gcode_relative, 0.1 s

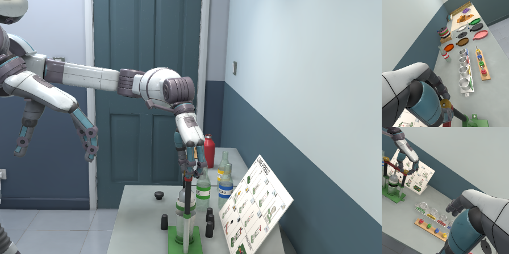R 432 -542 445, 0 0 -100, 100 0 0, 119, tips 21 -14 152, 30 130 154, 6 130 155. L 729 -239 291, 1 0 -100, -43 90 0, 20, tips 22 -38 153, 30 -77 154, 5 -78 154. Base. Camera 658 -1318 702, 7 97 -25, 100 -6 4

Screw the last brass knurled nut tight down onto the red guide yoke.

T2 G91 G1 X-0.4 Y0.3 Z0.0 A-0.1 B0.0 C-6.1 S4.6
T2 M100 (thumb) -0.2 -1.4 -0.5
T2 M100 (index) 0.1 1.2 -0.5
T2 M100 (middle) 0.3 1.2 -1.0
